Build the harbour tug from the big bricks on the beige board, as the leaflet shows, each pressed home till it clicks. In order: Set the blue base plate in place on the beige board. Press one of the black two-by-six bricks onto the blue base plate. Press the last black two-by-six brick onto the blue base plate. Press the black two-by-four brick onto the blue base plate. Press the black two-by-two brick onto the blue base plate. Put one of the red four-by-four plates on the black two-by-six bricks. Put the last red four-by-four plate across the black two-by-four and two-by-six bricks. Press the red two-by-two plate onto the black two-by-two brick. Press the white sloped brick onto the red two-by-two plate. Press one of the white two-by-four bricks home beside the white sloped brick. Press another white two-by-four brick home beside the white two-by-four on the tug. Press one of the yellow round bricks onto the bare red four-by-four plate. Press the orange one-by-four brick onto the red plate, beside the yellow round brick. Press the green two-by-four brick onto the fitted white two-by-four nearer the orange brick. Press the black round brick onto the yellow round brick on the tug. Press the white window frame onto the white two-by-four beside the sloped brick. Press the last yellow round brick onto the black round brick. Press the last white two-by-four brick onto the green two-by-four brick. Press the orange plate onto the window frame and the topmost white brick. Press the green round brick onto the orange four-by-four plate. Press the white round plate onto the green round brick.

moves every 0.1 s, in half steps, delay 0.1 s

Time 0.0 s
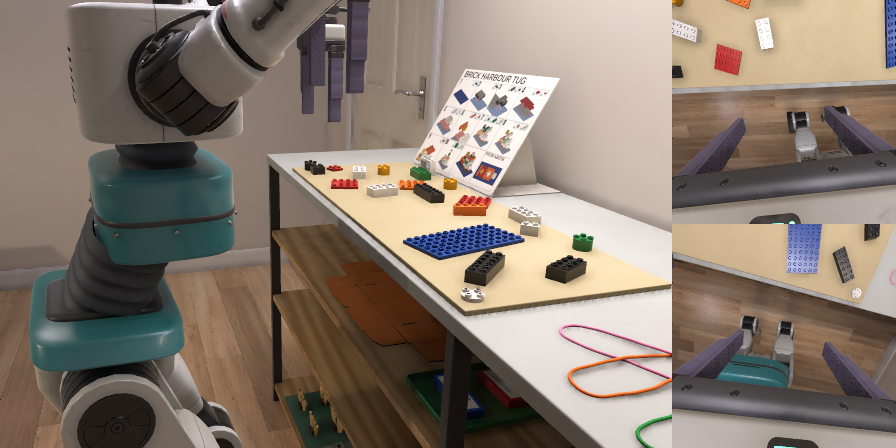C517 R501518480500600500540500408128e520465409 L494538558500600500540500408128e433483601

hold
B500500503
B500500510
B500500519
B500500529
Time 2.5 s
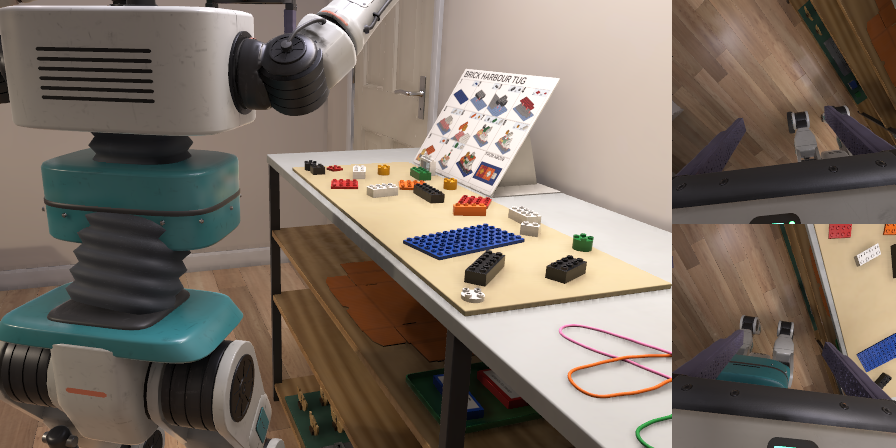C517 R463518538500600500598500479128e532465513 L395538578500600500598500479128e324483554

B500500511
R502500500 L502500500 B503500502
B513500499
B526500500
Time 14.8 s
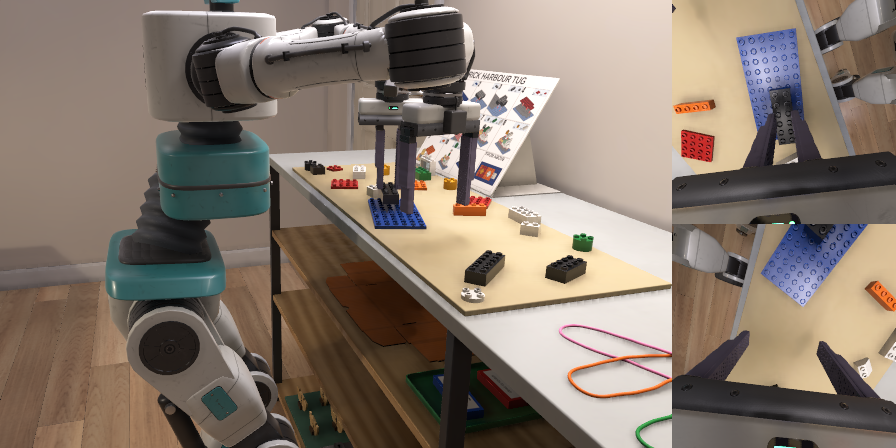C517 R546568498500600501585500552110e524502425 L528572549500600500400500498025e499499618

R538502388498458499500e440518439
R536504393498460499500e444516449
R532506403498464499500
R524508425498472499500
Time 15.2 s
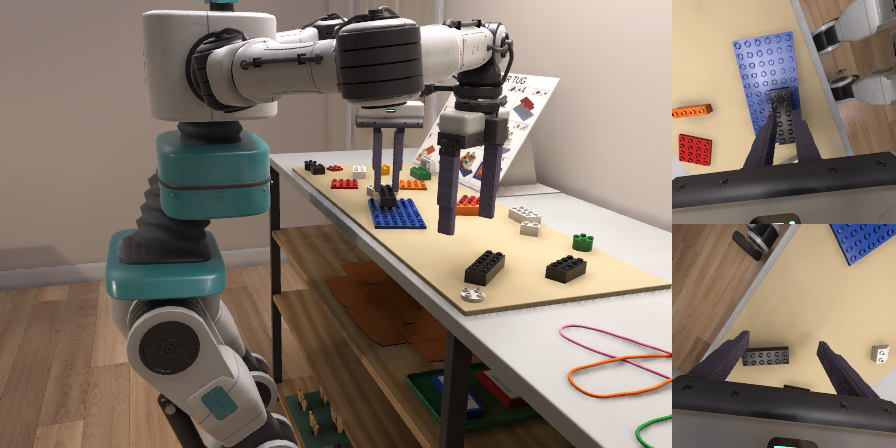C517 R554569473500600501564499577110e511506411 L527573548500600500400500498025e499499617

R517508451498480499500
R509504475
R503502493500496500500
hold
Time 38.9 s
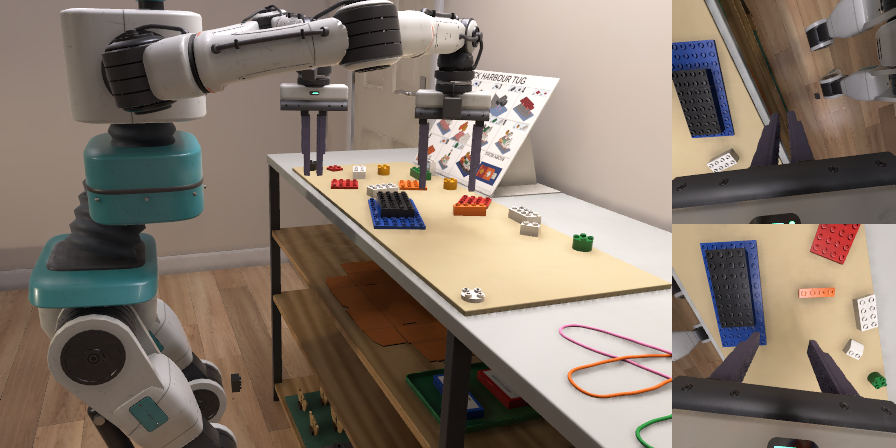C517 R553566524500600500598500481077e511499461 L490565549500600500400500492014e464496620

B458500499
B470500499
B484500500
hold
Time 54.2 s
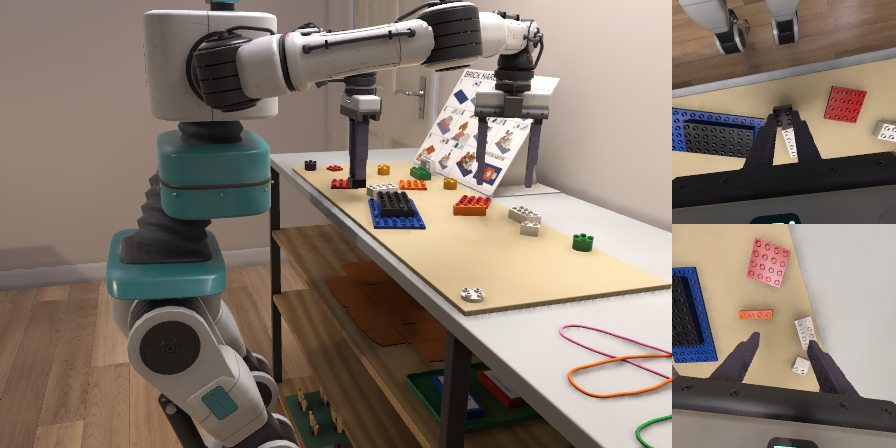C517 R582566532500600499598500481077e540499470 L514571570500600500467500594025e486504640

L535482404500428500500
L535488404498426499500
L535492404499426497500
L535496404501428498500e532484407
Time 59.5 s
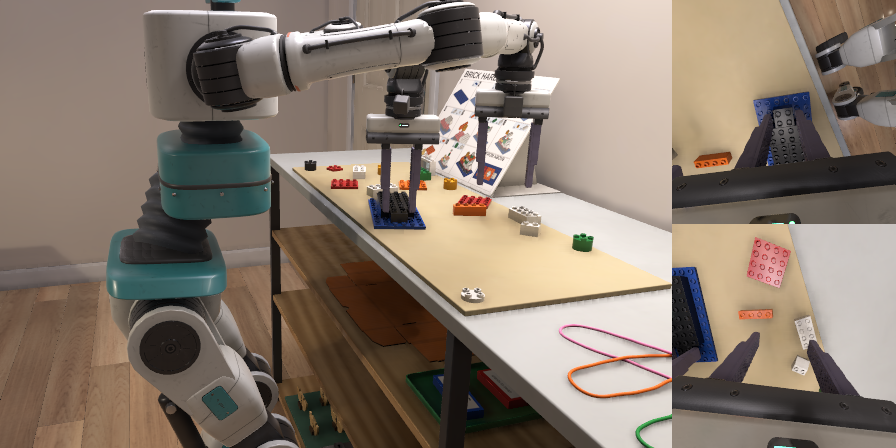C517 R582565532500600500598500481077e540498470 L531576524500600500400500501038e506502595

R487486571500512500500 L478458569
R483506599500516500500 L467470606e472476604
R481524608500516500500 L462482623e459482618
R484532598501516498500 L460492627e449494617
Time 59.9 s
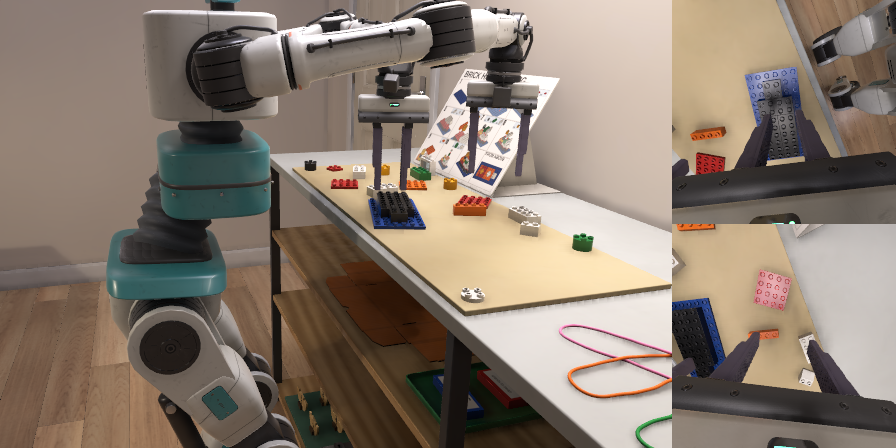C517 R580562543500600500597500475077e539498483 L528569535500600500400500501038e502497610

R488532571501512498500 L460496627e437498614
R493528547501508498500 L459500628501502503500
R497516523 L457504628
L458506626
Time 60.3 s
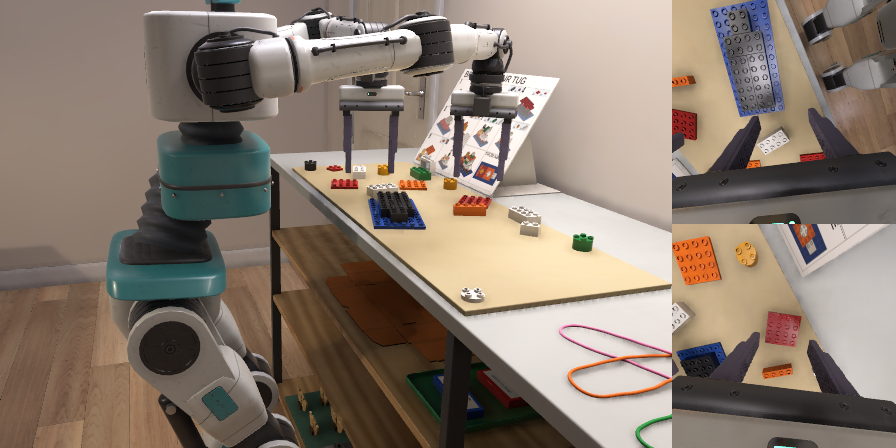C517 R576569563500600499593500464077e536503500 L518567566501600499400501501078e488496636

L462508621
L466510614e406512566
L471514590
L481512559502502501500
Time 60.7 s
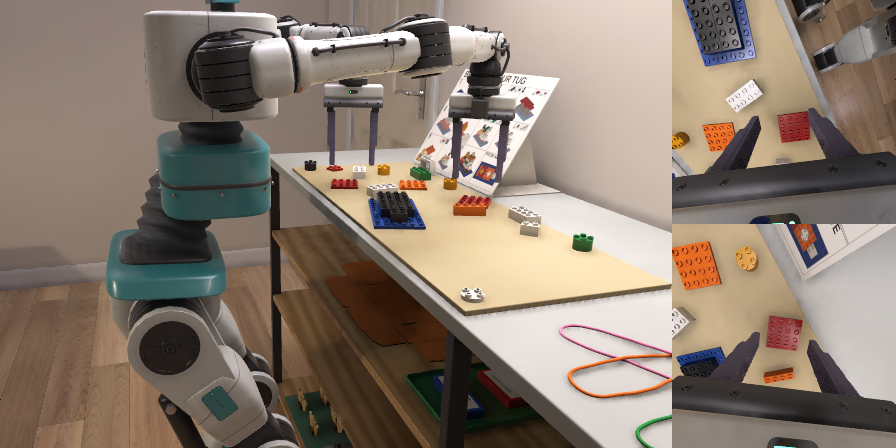C517 R576570564501600500593499464077e536503500 L510568593500600499400500501078e467500655

L490508528
L498502510
L499502502
hold
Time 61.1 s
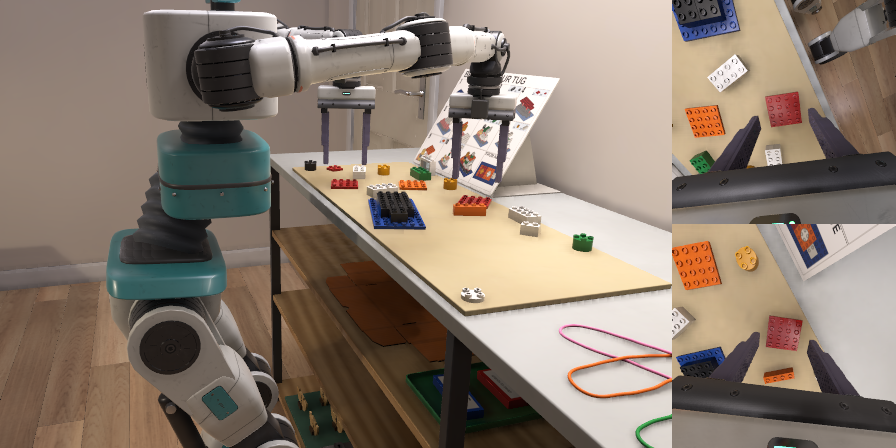C517 R576570564500600500593500464077e536503500 L507570601500600499400500502078e459502659

hold
hold
L500518500
L500538500
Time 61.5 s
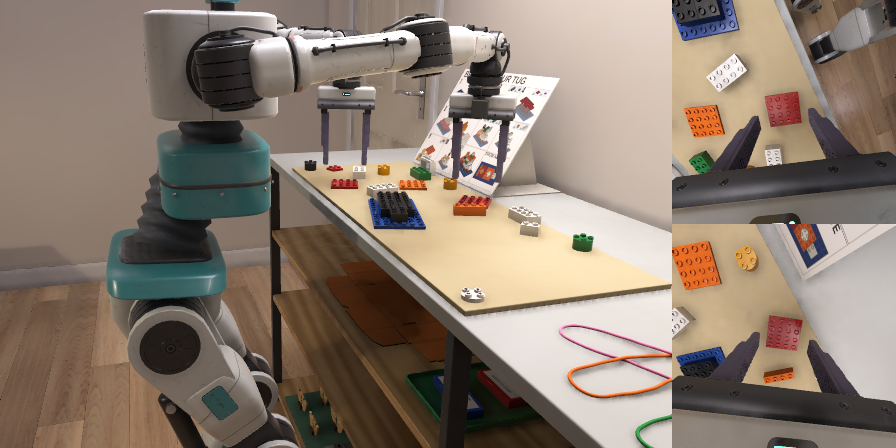C517 R576570564500600500593500464077e536503500 L507571601500600500400500502078e459502659

L498544499
L500538500
L500528500
L500518500500498500468
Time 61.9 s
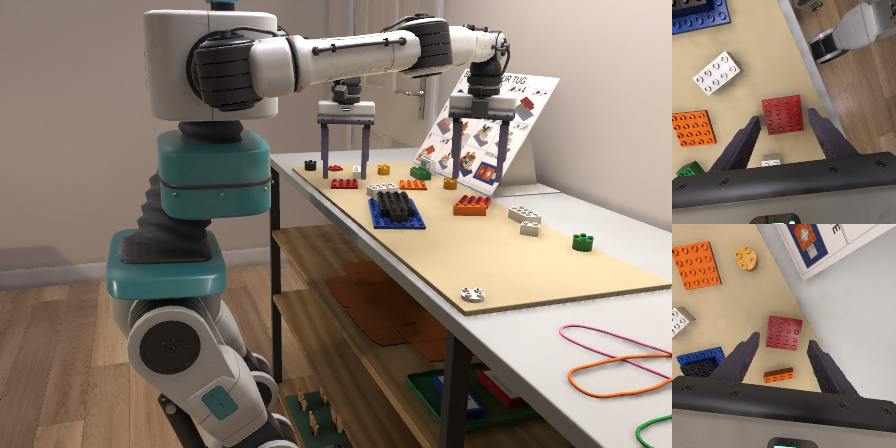C517 R576570564500600500593500464077e536503500 L507579601500600500400500502078e460506659

L500510500
hold
hold
hold
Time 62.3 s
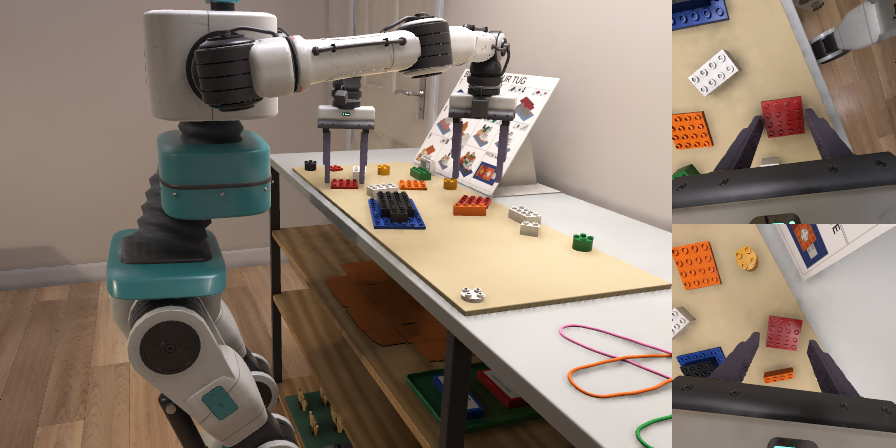C517 R576570564500600500593500464077e536503500 L507581601499600500400499501070e460507659

hold
L501496498
L505478489
L514458473
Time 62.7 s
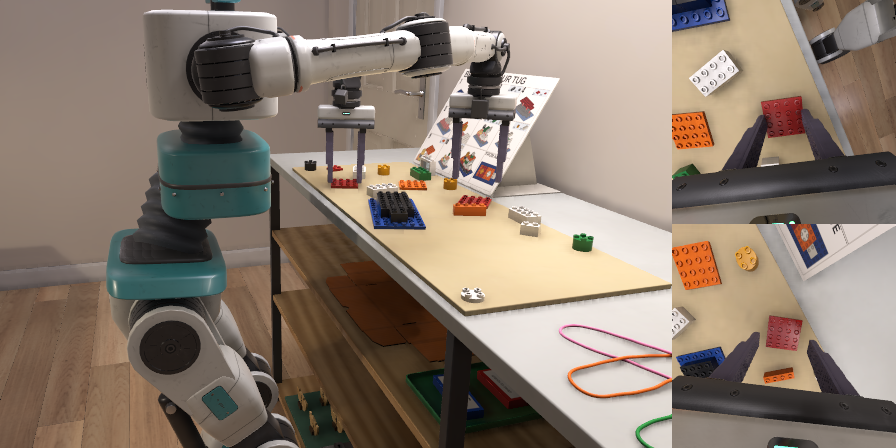C517 R576570564500600500593500464077e536503500 L507580600499600500400499501057e460507659

L531454439e562466464
L545462408
L554474392
L556484387499498497500
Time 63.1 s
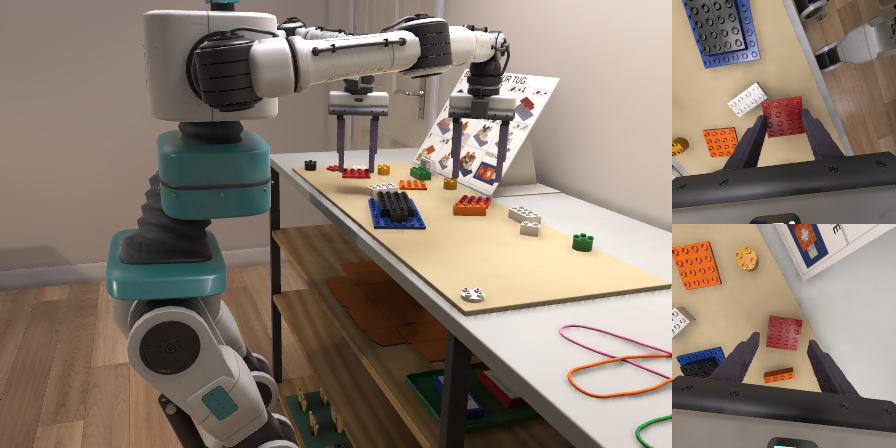C517 R576570564500600500593500464077e536503500 L515571585499600500400499501057e473501651

L556492387499498497500e586490409
L554496391e575492404
L545502406498498499500e557498416
L537506426
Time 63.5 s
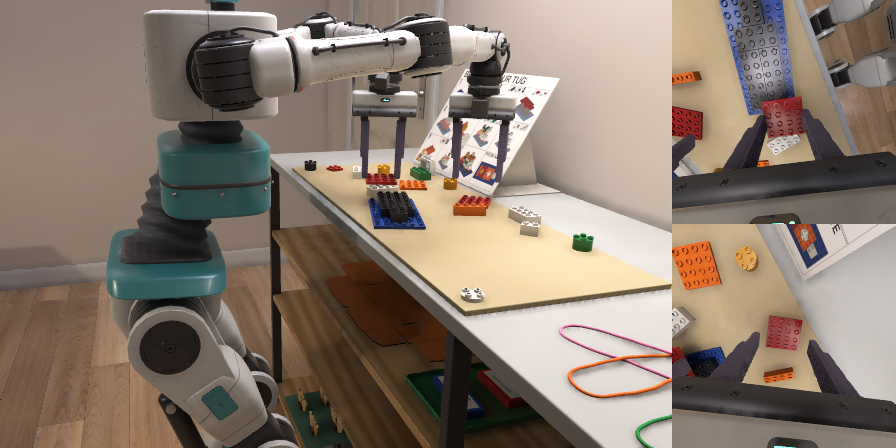C517 R576570564501600500593500464077e536503500 L527570561499600501400499500057e492498630

L524508456
L512508477
L506506492
hold
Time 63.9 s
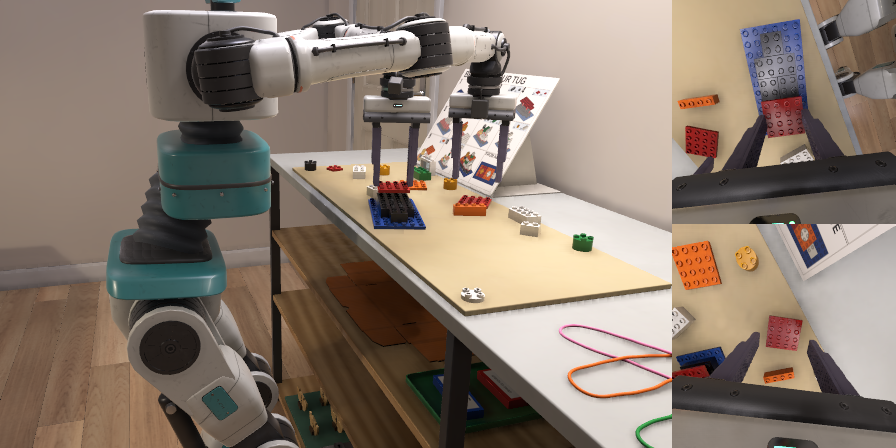C517 R576570564500600500593500464077e536503500 L531571552500600500400500500057e499499620

hold
hold
L500506500
L500514500500498500500
L500514500
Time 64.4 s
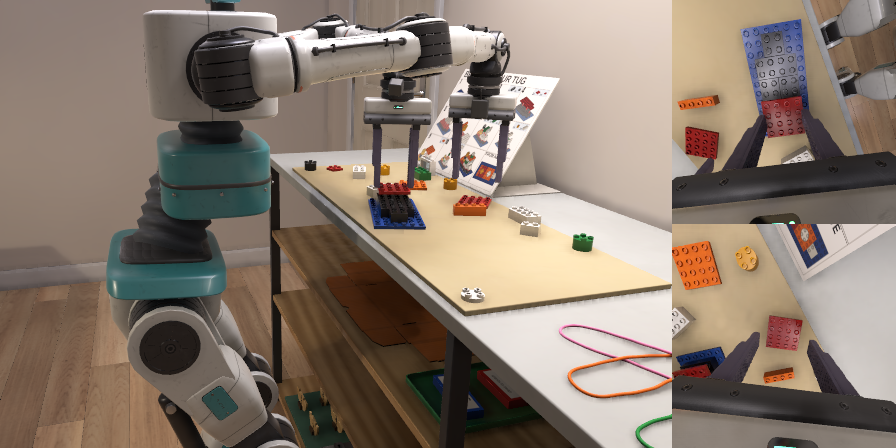C517 R576570564500600500593500464077e536503500 L531572552500600500400500499057e499500620

L499512502
L499512502
L500516500
L500530500
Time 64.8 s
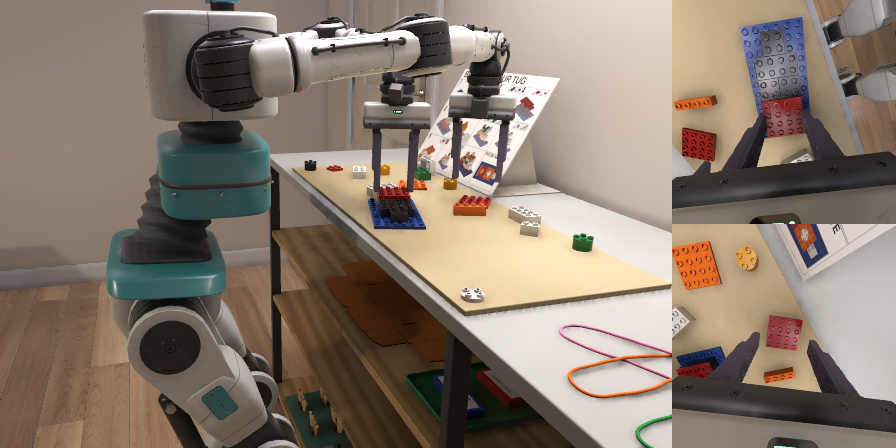C517 R576570564501600500593499464077e536503500 L531574552500600500400500499057e499501620

L500544500
L500546500
L499542502
hold
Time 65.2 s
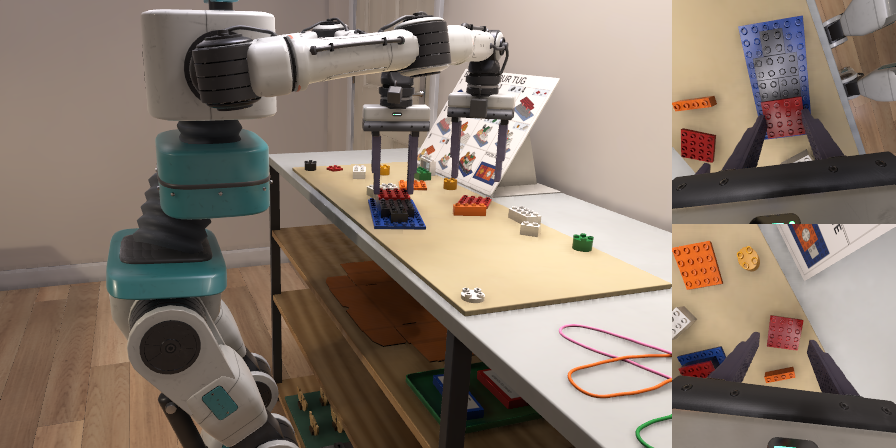C517 R576570564501600500593499464077e536503500 L531575552501600500400501499057e499502620

hold
R504522502 L499520502
R504540500 L499504502
R503544499499500502500 L500500500
R500536500
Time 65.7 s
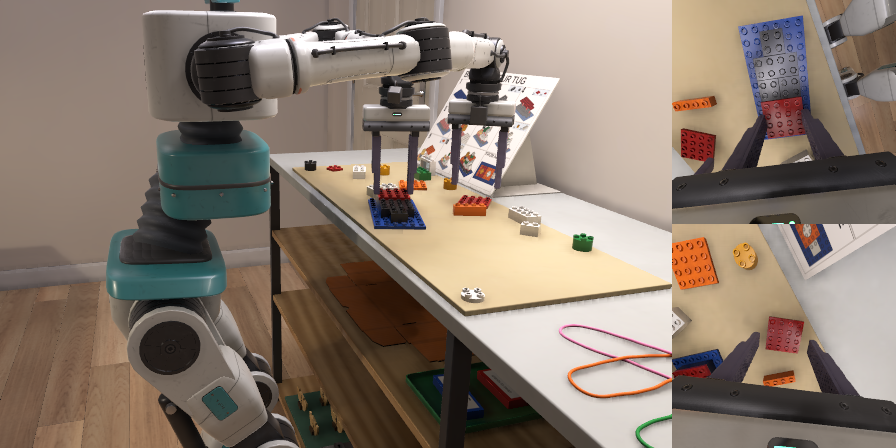C517 R576575564500600500593500464077e536505500 L531575552501600500400501499057e499502620

R499528502 L500500500
R500520500500500500468 L500500500500500500513
R500510500
hold
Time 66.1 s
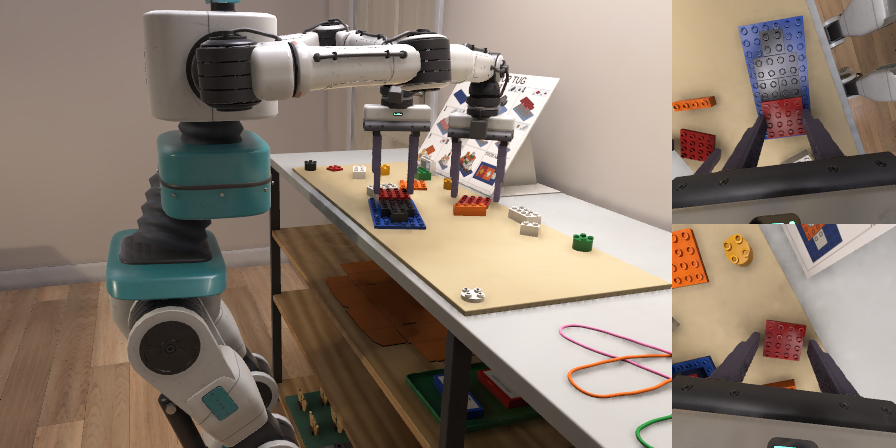C517 R576581564500600500593500464077e536509501 L531575552500600500400500499057e499502620

hold
hold
hold
R500498500 L499496502
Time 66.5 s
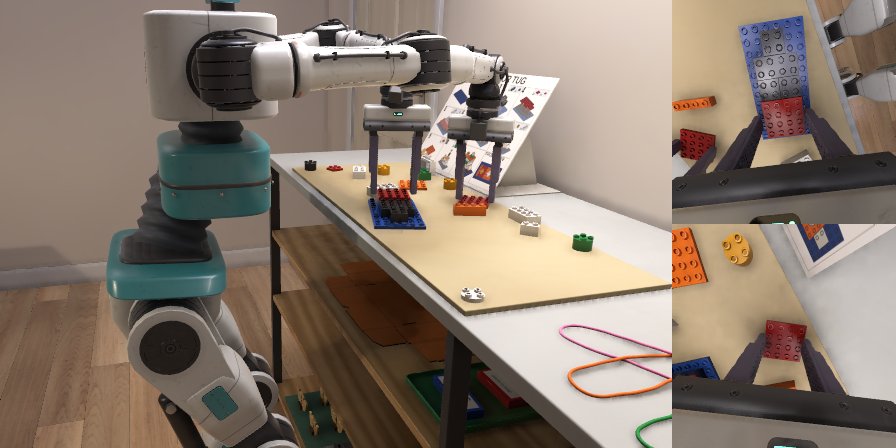C517 R576581564500600500593500464057e536509501 L531575552500600500400500499070e499502620

R499488497 L497480512500504500500e495484507
R492474494500498500500 L492462527500508500476e483472523
R476462485500494500500e509466465 L480458561500518500500
R458460475500490500500 L469466591500526500500
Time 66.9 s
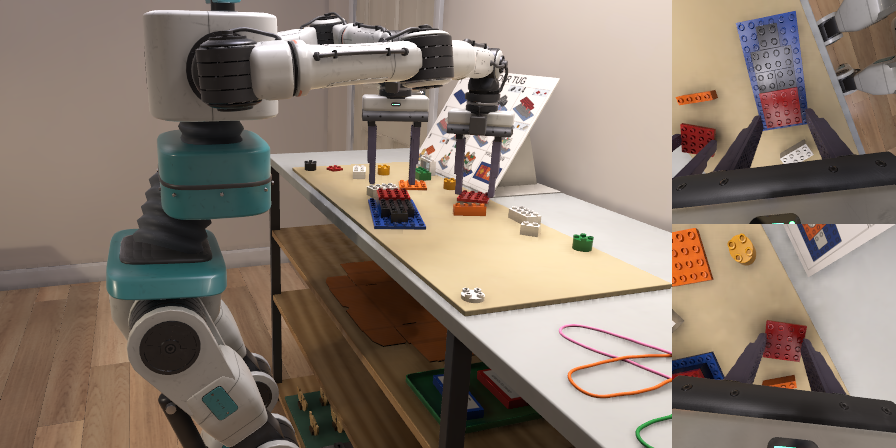C517 R575577563500600500594500465056e536507499 L530570556500600500400500504070e497499622

R445464465500488500500 L465476609500532500500
R434472460501484503500 L464486613502534501500
R432478457501482503500 L464494613502534501500
R428484455499484502500e502480440 L463498615501534503500e414510578
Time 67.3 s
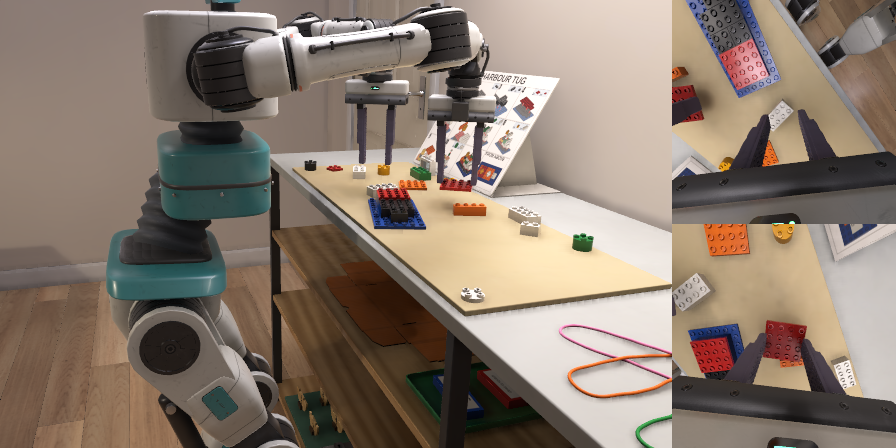C517 R562570555501600501597499475056e539500485 L522565580501600500404501528046e483498641

R428488455497484501500e500480445 L462502617501532503500e408510567
R428492455498482504500e498486449 L463504615502532501500e404514559
R428496455498482504500 L466504614502534501500e404518550
R430500456499484502500 L466506614502534501500e404518541
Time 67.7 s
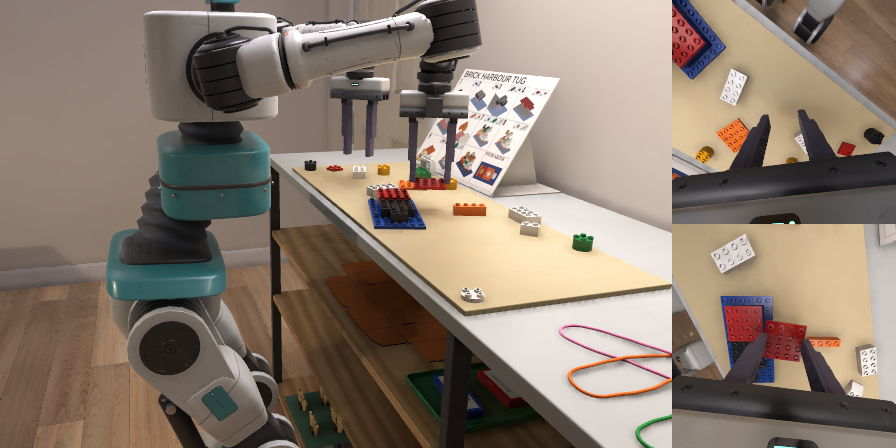C517 R547567545500600501599500488056e540496471 L514565606500600500414501551046e463501657

R436504461499484502500 L463510615502534501500
R446508468499486502500 L464512613502534501500
R462512477499492502500 L466512607502532501500
R478514486499496502500 L468514597502530501500
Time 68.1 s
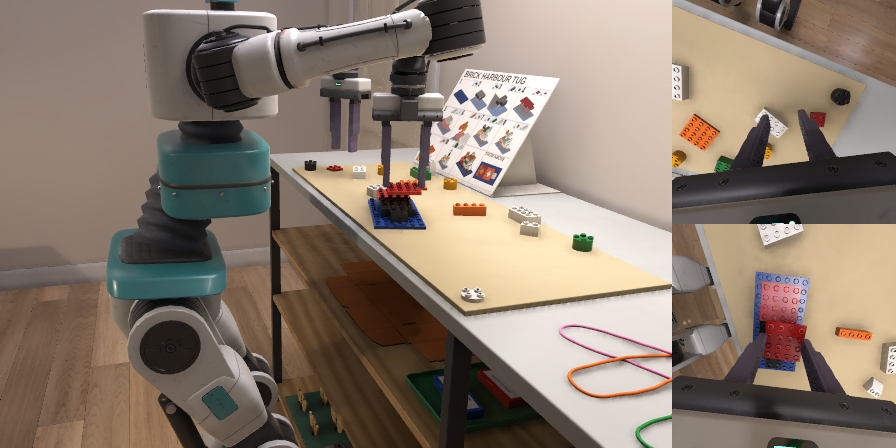C517 R535568538500600500600500498056e539495463 L507567628500600500427500569046e441506664

R488512493499496502500 L475514576502524501500
R495510498 L484514552500516500500
L493508525
hold
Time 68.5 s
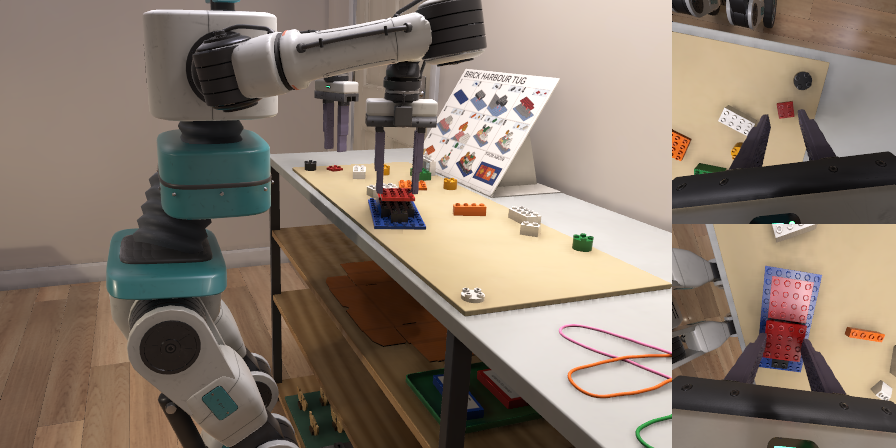C517 R531571536500600500600500501056e539496461 L501570645500600499441500581046e429509665

hold
hold
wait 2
R498500499
hold
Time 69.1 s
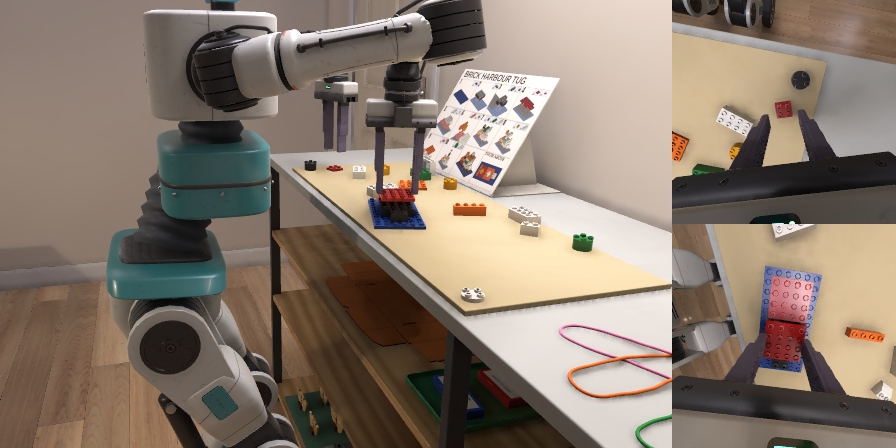C517 R531571536499600500600501501056e539496461 L501570646500600500441500581046e429509665

hold
hold
R501508503
R501516503
R499516502
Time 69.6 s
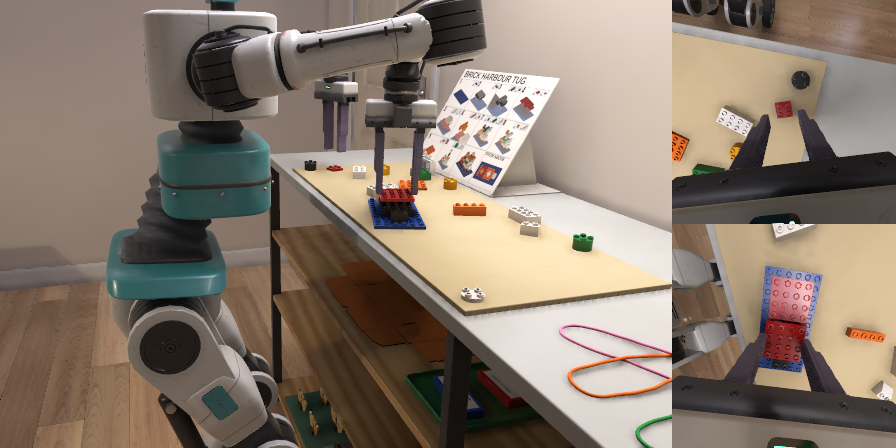C517 R531571536500600500600500501056e539497461 L501570646500600500441500581046e429509665

R500514500
R500512500
R500516500
R500530500
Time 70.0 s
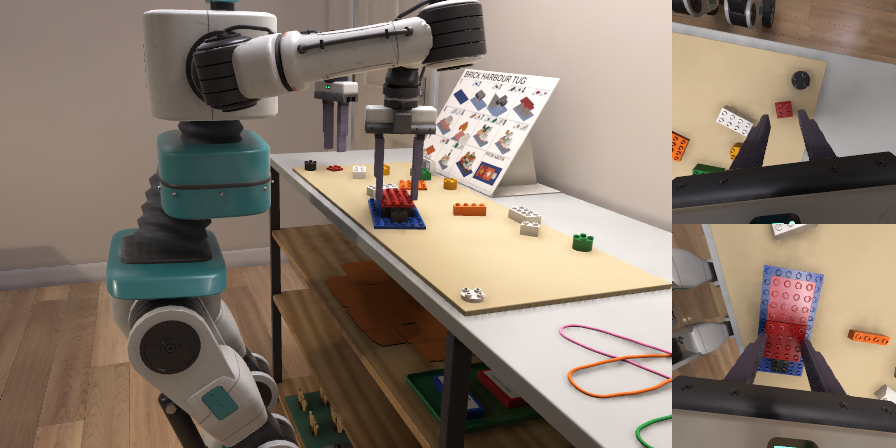C517 R531574536500600500600500501056e539498462 L501570646500600500441500581046e429509665

R498540499500500500500
R498542499
hold
hold
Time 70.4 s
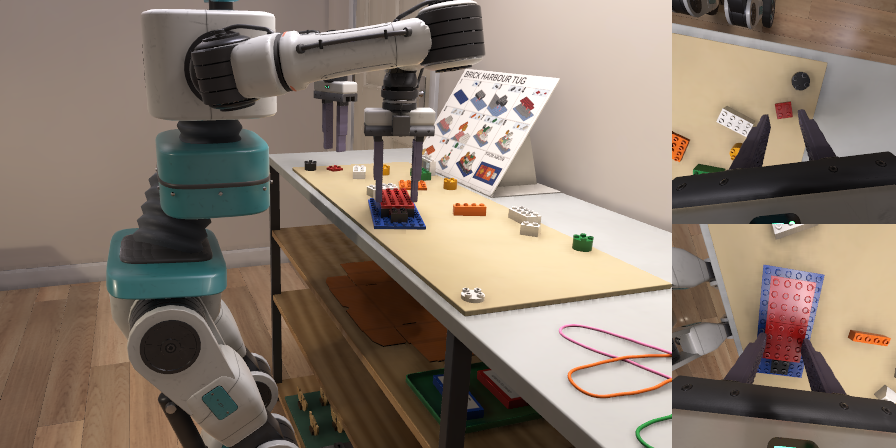C517 R531575536501600500600499501057e540499462 L501570646500600500441500581046e429509665

R499518497 L504520502
R499502497 L504538502
R498500499 L502542501
L500536500
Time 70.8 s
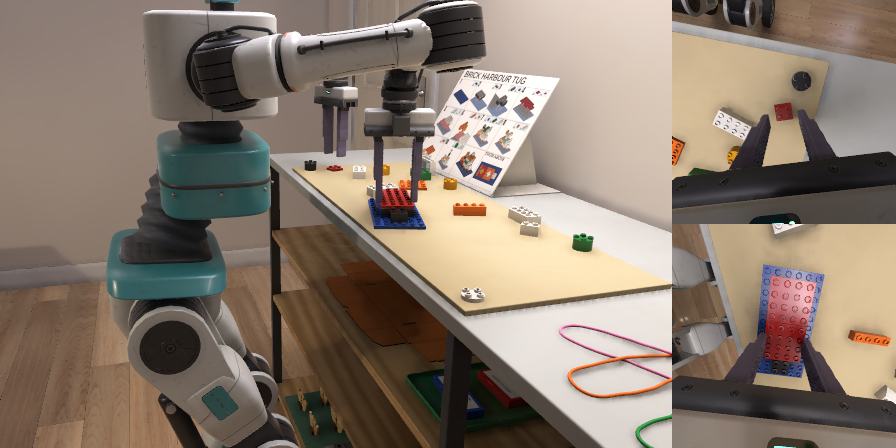C517 R531575536501600500600499501057e539499462 L501574646500600500441500581046e429510665

L500528500
R500500500500500500513 L500520500500502500468
L500510500
hold
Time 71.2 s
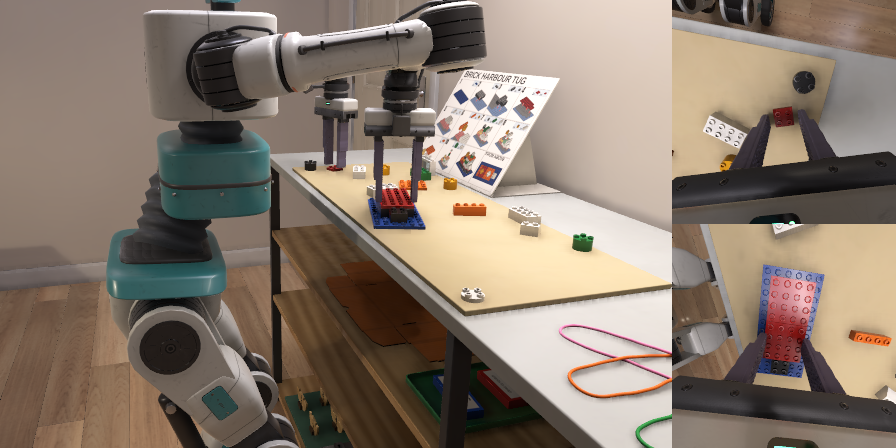C517 R531575536501600500600499501056e539499462 L501581646500600500442500581046e429511665

R500500500499500502500
hold
hold
hold
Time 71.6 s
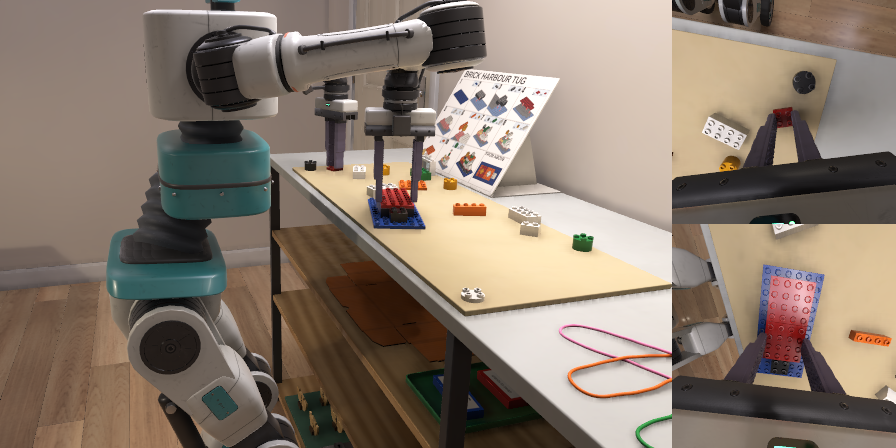C517 R531575536500600500600500501056e539499462 L501581646500600500442500581025e429511665

hold
R503496499 L501498498500498500500
R511476496500494500500 L505482485500496500500
R526458490500486500460 L510464463500492500500
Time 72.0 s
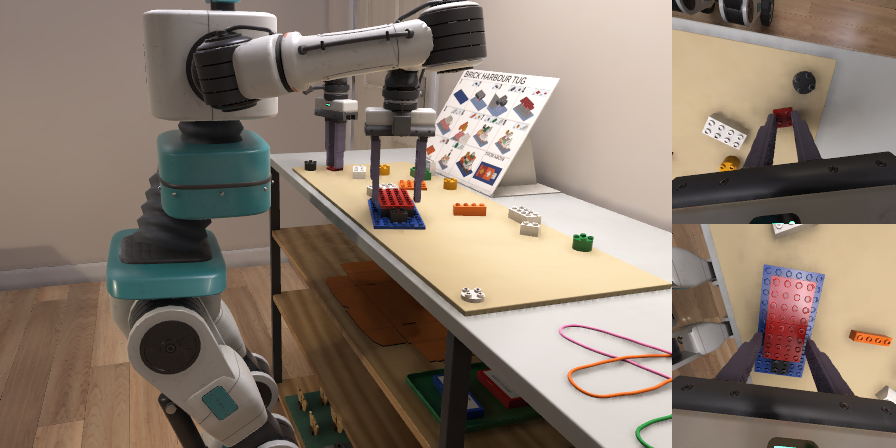C517 R531575536500600500600500501069e539499462 L501581646500600500441500581025e429511665

R562460473500468500500e492486468 L517462427502484501500e543480497
R597474457500450500500e492500459 L526466396500478500500
R615488448500440500500e493508462 L530474382500474500500
R619496447501436498500 L531480380500472500500
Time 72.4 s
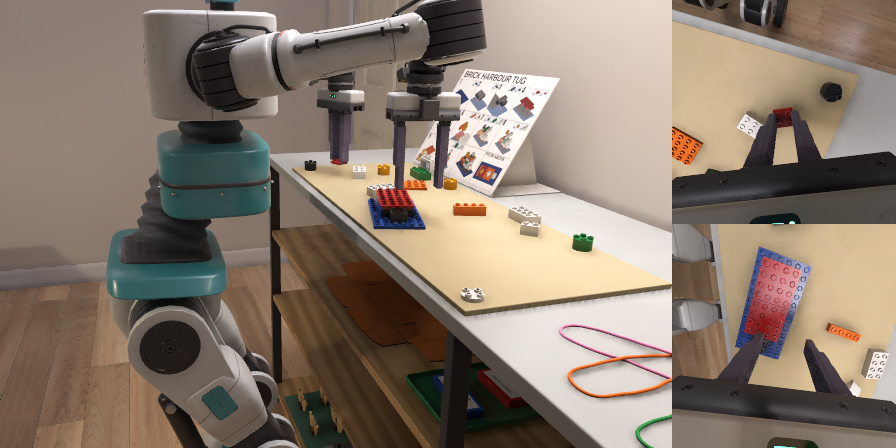C517 R544567530499600500597501524055e538497456 L505573631500600501433500574025e438508665

R618502449499436497500 L531484378498472499500
R616506448499438497500 L530486378498472499500e603480460
R614510449499440497500 L530490378497472501500e602480451
R605514454501444498500 L530490378497472501500e600480441
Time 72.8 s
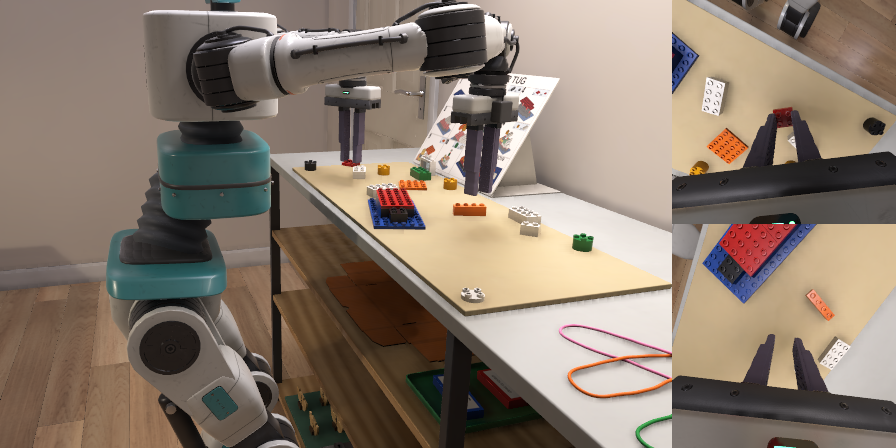C517 R567567520499600500579501561029e538500451 L511570607500600501420500561025e460504658

R582516468501456498500 L530492378498472499500e599484428
R555514478500470496500 L532494377499472497500e592482420
R528508490500484496500 L530496376498472499500
R510502498 L530496378498472499500
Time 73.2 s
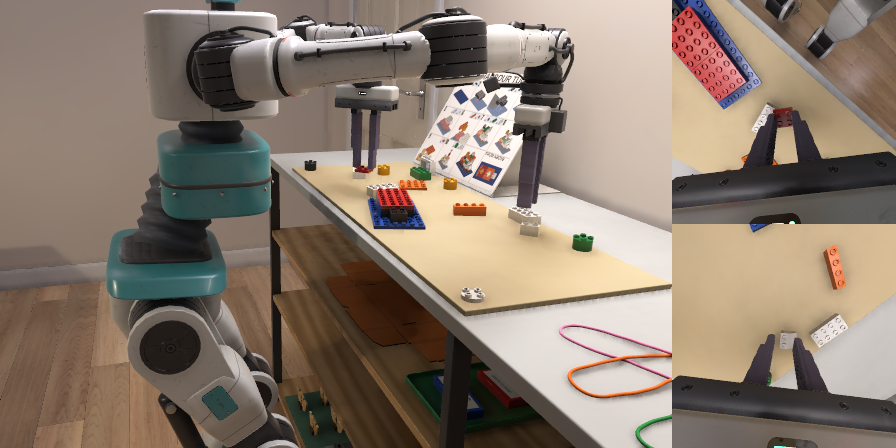C517 R587569511499600500552500586029e539503454 L518568580500600501409499542025e483499642

L530498378498472499500
L531502378498472499500
L532504377499472497500e549496388
L531506380499474497500e538492383
